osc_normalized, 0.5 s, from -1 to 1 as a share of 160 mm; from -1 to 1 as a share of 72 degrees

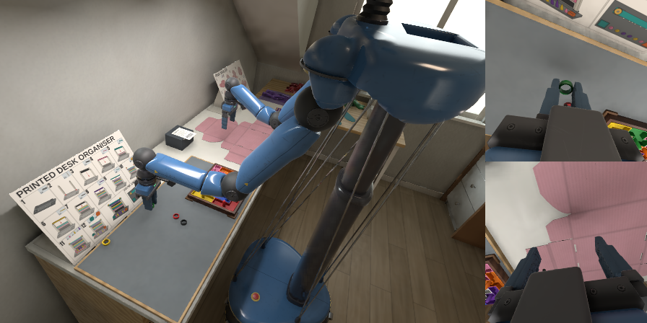R 551 -351 139, 0 0 -100, 0 -100 0, 94. L 564 301 85, 0 0 -100, 18 -98 0, 24. Base. Camera 51 830 869, 24 -75 -61, -91 -39 12

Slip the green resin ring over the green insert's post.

[0.000, 0.000, 0.000, 0.000, 0.000, 0.000, -1.00, -0.311, -0.678, 0.006, 0.000, 0.000, 0.000, 1.00, 0.000, 0.000, 0.000]
